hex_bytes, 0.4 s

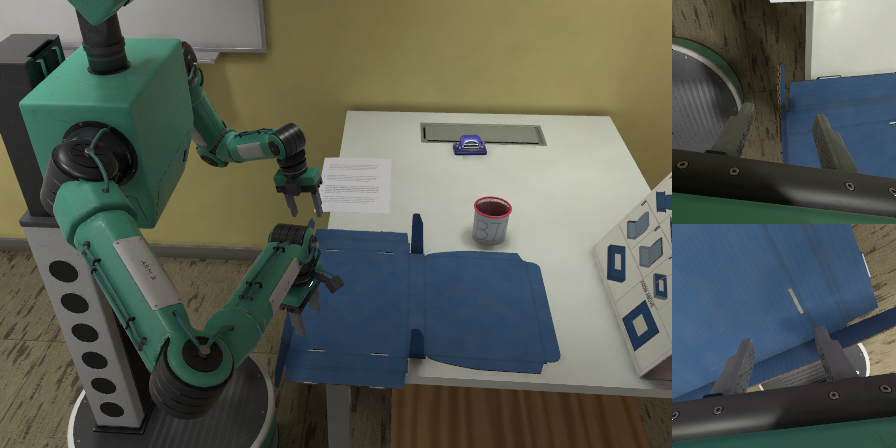R -79 951 971, 9 99 6, -41 9 -91, 60. L -95 960 1370, 19 98 -3, 93 -19 -30, 60. Base. Camera 1030, -1 59 81, 100 2 0

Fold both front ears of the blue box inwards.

791A367CC8428ABE42737800800800800800800746800800800
